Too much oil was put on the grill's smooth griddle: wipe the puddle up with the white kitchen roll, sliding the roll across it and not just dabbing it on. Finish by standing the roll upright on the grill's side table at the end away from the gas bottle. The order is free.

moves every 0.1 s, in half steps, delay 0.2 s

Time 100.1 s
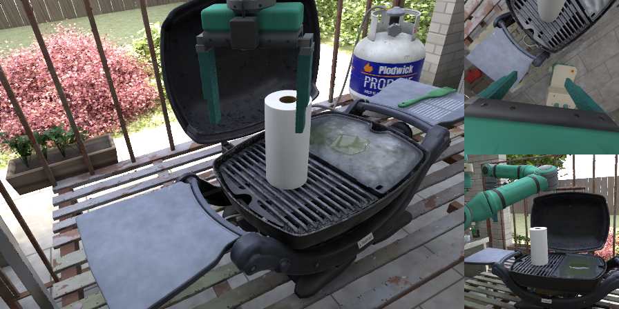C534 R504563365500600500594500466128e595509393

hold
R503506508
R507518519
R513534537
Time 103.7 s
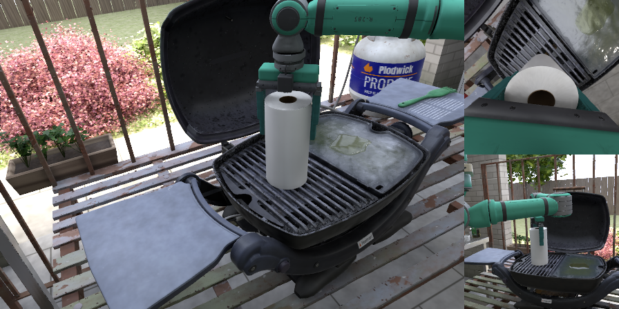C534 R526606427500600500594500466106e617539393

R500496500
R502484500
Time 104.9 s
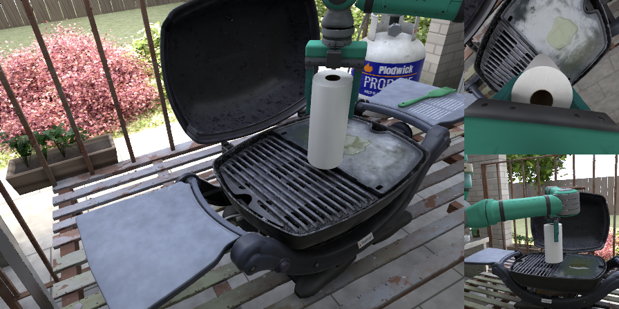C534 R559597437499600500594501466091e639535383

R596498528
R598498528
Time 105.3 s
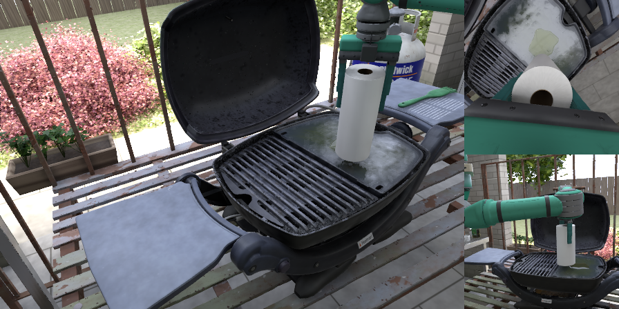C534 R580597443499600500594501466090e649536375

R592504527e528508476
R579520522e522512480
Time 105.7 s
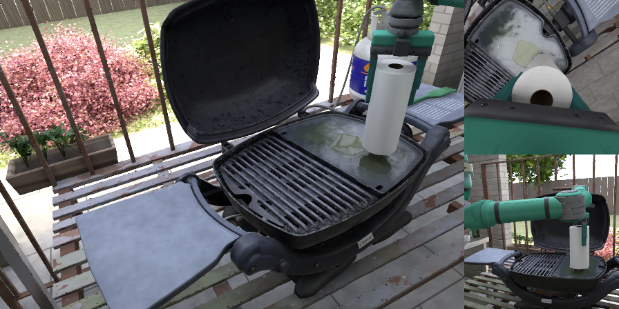C534 R598598448499600500594501466090e654537371

R512530503
R500516500
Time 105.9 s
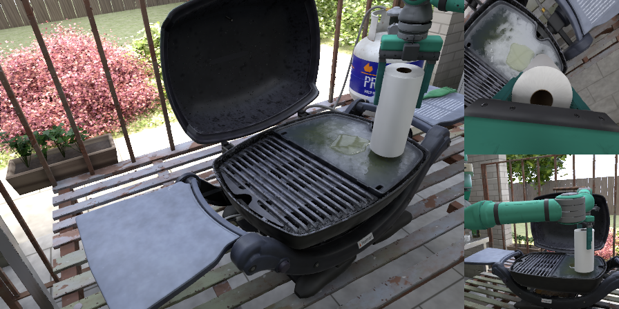C534 R604604450499600499594501466090e657540369

hold
hold
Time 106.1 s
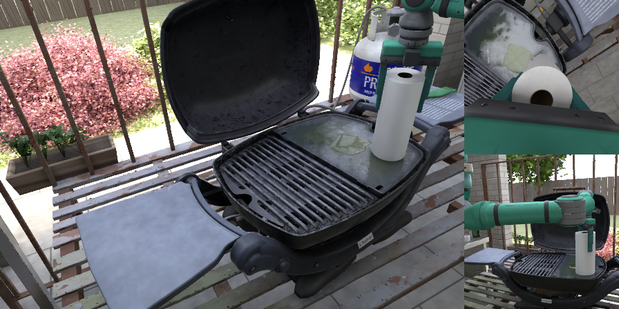C534 R604606450500600500594500466090e657541369

hold
R496500506
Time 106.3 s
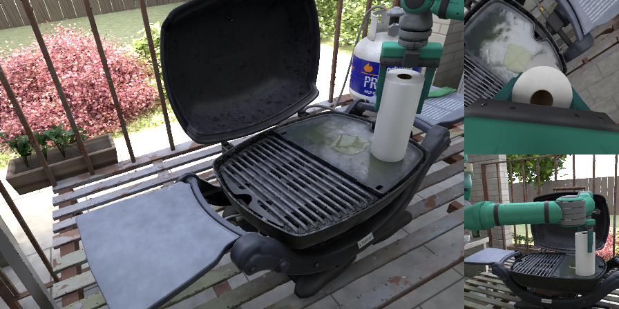C534 R604606450500600500594500466090e657541369

R491500515
R482502527
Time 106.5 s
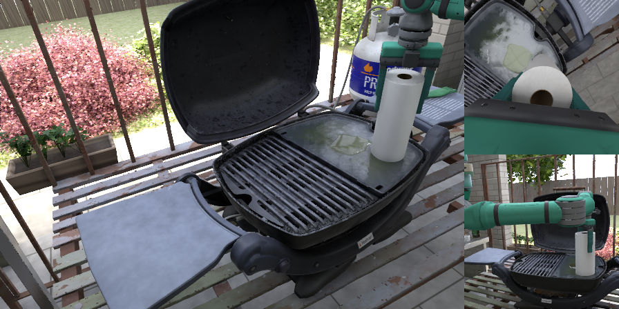C534 R604606450500600500594500466090e657541369

R477502536
R471502544
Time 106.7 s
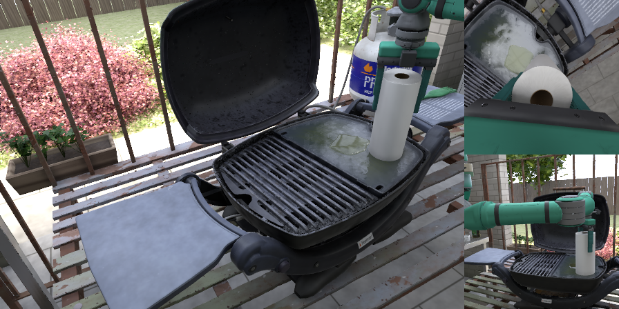C534 R602606453500600500594500466090e654541372

R468502548
R466504550
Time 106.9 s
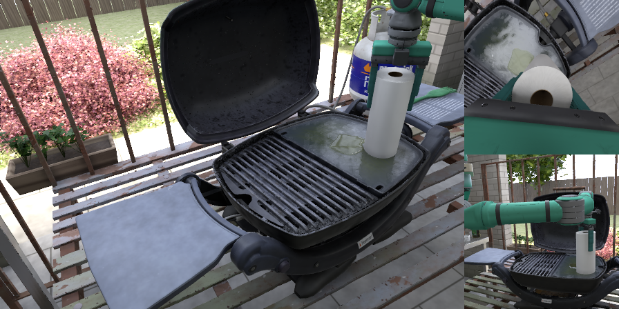C534 R599606458500600500594500466090e649541376

R468504550
R468504550
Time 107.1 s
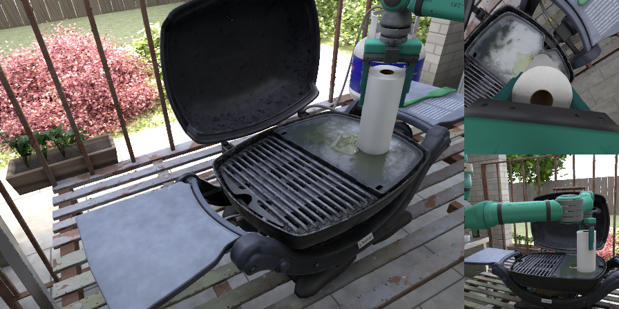C534 R596606462500600500594500466090e646541378

R468504550
R466504550
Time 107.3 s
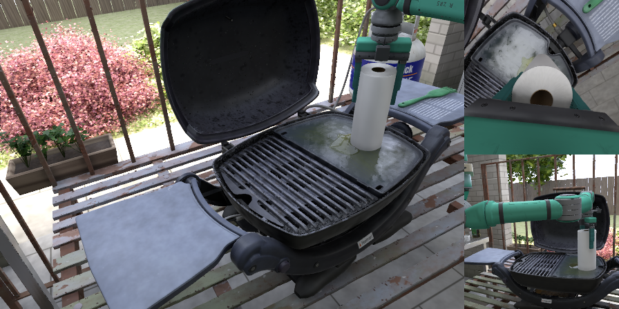C534 R592606467500600500594500466090e641540382

R466504550
R464504547
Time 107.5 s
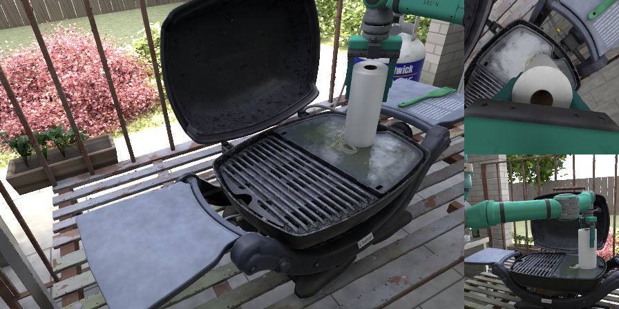C534 R589606473500600500594500466090e634540385

R459504543
R454504526
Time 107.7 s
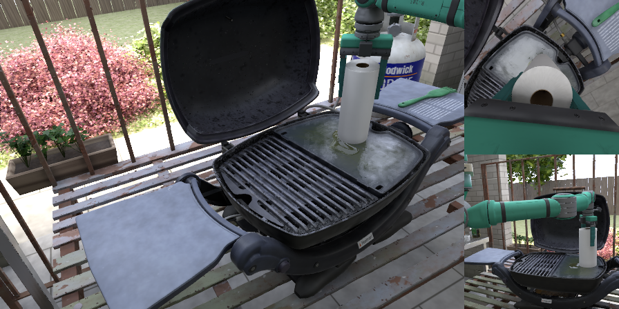C534 R584606479500600500594500466090e624539391

R450504502
R458504477500500500500
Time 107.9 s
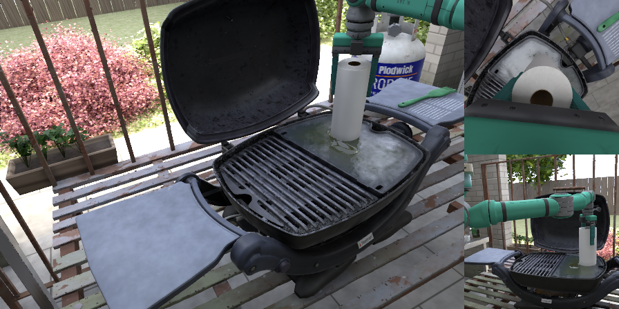C534 R580606482500600500594500466090e620539392

R473504456
R498504446
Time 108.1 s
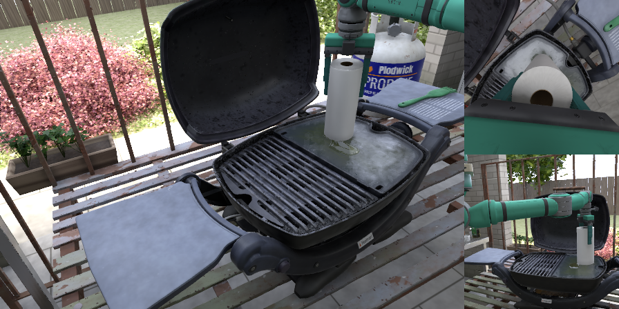C534 R574606480500600500594500466090e617539393

R518504445
R530504446
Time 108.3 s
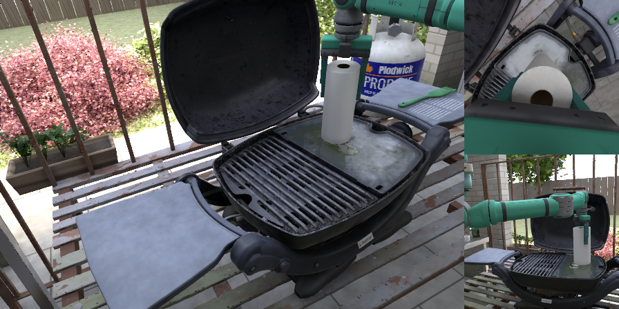C534 R573606476500600500594500466090e619539392

R534504446
R536504447
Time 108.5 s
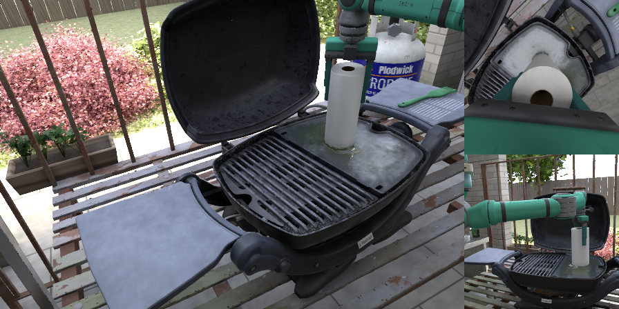C534 R575606471500600500594500466090e626539390

R536504449
R536504449
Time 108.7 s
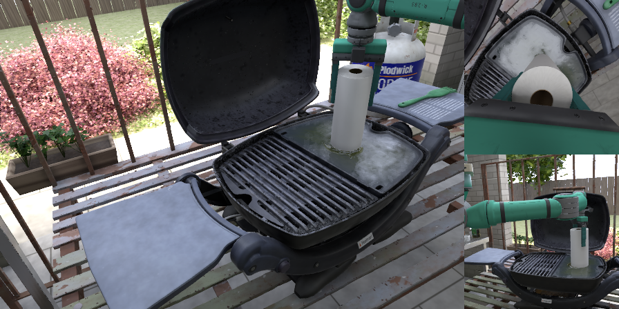C534 R580606464500600500594500466090e636540385

R534504446
R534504446
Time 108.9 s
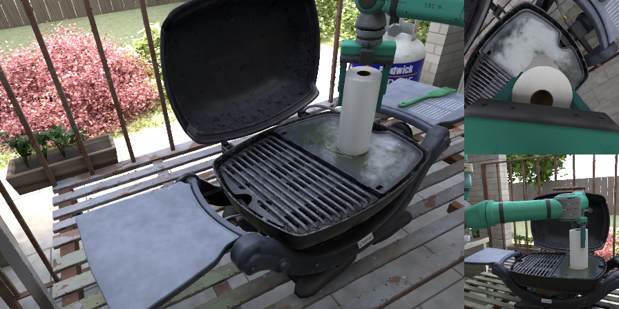C534 R583606458500600500594500466090e642540381

R534504446
R526504446
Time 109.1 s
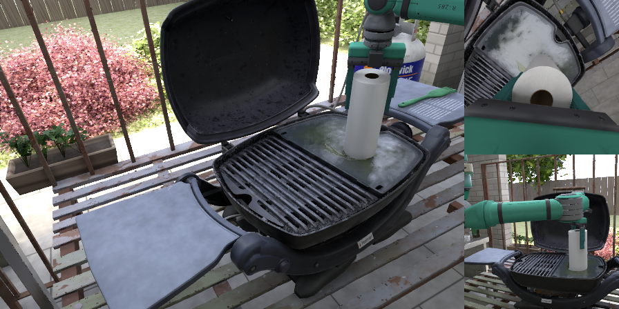C534 R587606453500600500594500466090e647540377

R512504443
R490504447
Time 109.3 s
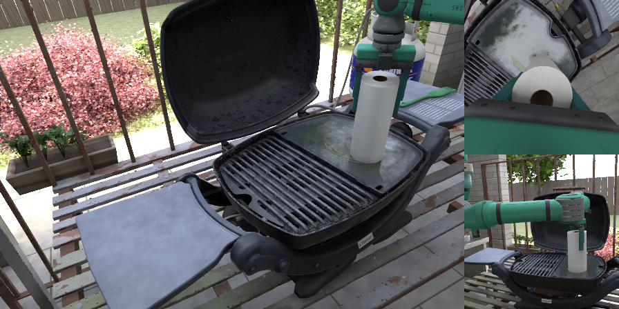C534 R590606447500600500594500466090e652540373

R469504457
R454504476
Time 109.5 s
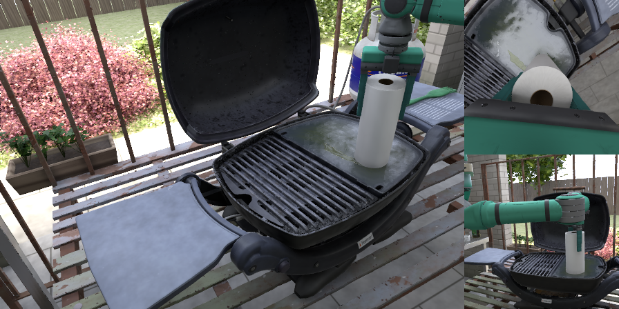C534 R589606442500600500594500466090e655540371

R450504500
R450504522
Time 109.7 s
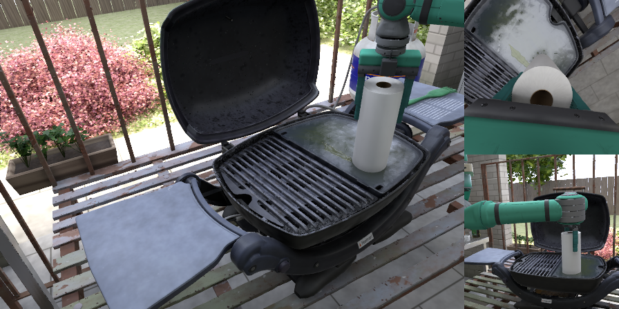C534 R584606439500600500594500466090e654540372

R459504539
R464504547
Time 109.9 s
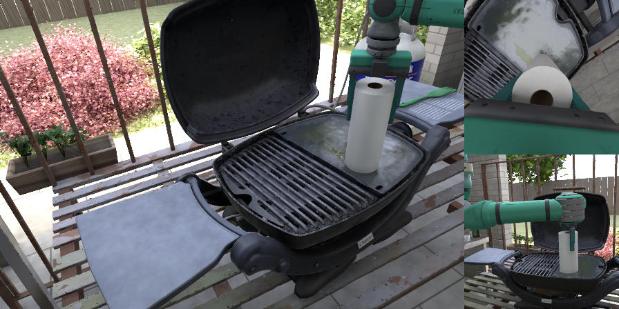C534 R580606440500600500594500466090e652540373

R466504550
R466504550
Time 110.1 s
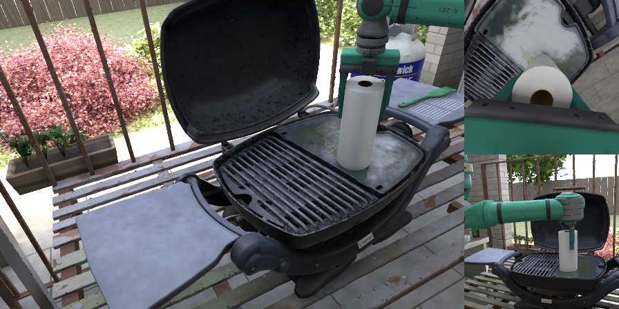C534 R575606446500600500594500466090e644539379

R468504550
R468504550
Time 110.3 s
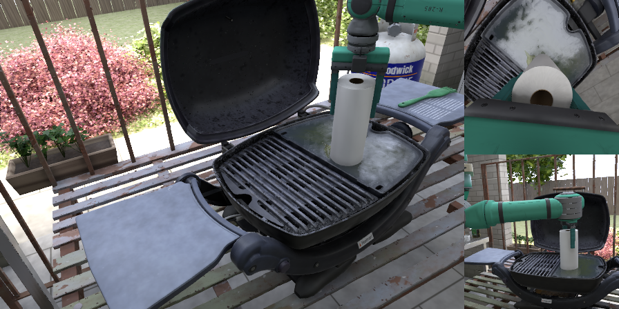C534 R571606452500600500594500466090e639539383

R466504550
R468504548
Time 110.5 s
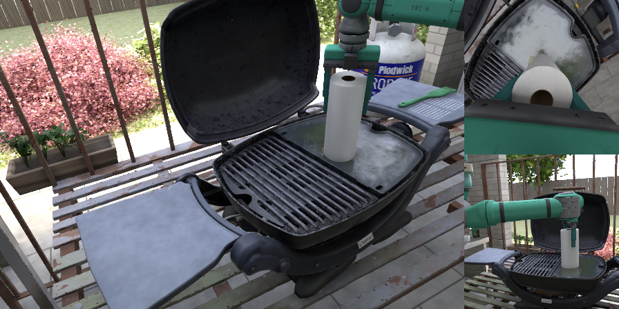C534 R568606457500600500594500466090e633539386

R470504546
R475504538
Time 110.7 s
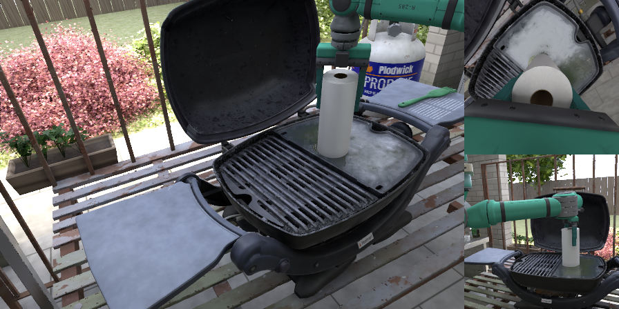C534 R564606462500600500594500466090e627539389

R482504529
R491504517
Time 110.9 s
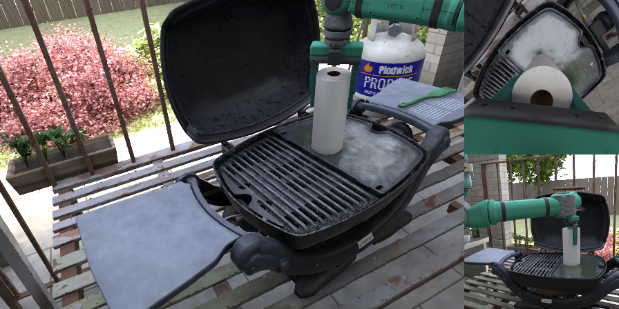C534 R561606466500600500594500466090e622539391

hold
hold
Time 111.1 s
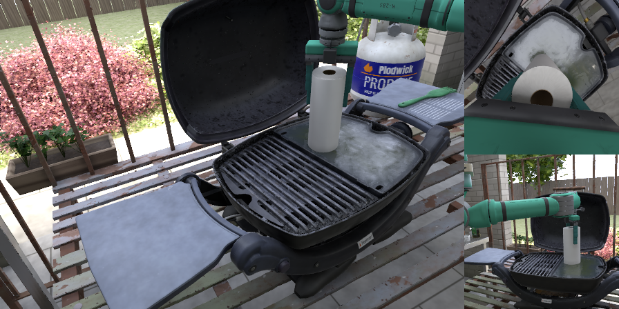C534 R560606468500600500594500466090e621539392

hold
R500486500
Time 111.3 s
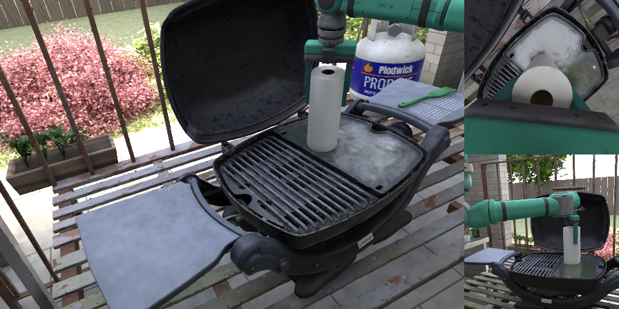C534 R560606469500600500594500466090e620538392

R498464498
R485438487
